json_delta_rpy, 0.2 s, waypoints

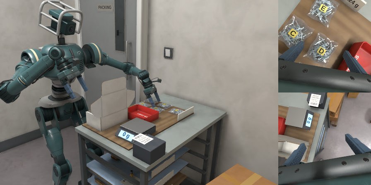R 511 -198 293, 45 23 -86, 47 -88 1, 110. L 498 406 71, 43 17 -89, 39 -92 1, 110. Base. Camera 1453 -785 664, -65 69 -32, 73 69 2

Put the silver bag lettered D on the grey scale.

{"right": {"position": {"x": -0.6, "y": -0.2, "z": -0.1}}, "left": {"position": {"x": -3.2, "y": 3.5, "z": -35.8}, "rotation": {"roll": 0.0, "pitch": 0.0, "yaw": -0.1}}, "base": {"forward": 0.1, "left": 0.2, "turn_left": 0.0}}
